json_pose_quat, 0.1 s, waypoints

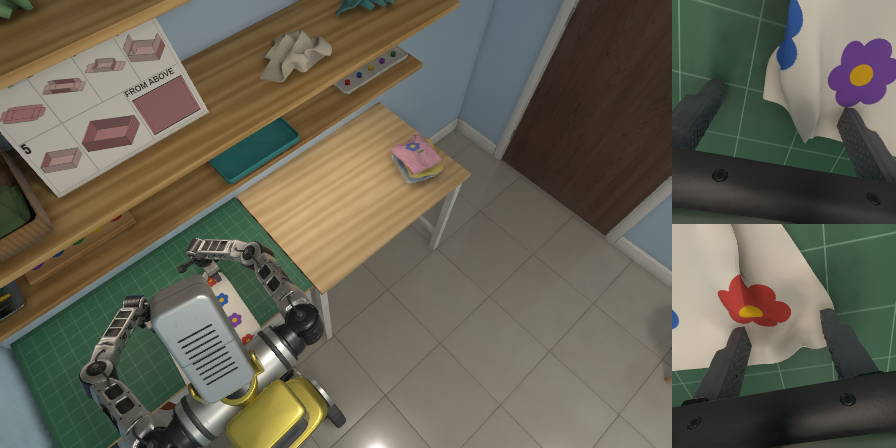R 565 -146 774, -2 0 -100, 100 0 -2, 59. L 533 115 773, -2 0 -100, -100 0 2, 96. Base. Camera -280 -73 2303, 38 -32 -86, -68 -73 -3
{"right": {"position": [0.565, -0.146, 0.774], "rotation": [0.008, -0.707, -0.707, 0.005], "gripper": 0.059}, "left": {"position": [0.533, 0.115, 0.773], "rotation": [0.005, 0.705, -0.709, -0.006], "gripper": 0.096}, "base": [0.000, 0.000, 0.000]}

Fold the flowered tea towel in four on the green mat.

{"right": {"position": [0.574, -0.148, 0.771], "rotation": [0.007, -0.707, -0.707, 0.006], "gripper": 0.072}, "left": {"position": [0.548, 0.114, 0.770], "rotation": [0.008, 0.705, -0.709, -0.007], "gripper": 0.110}, "base": [0.001, 0.000, 0.000]}
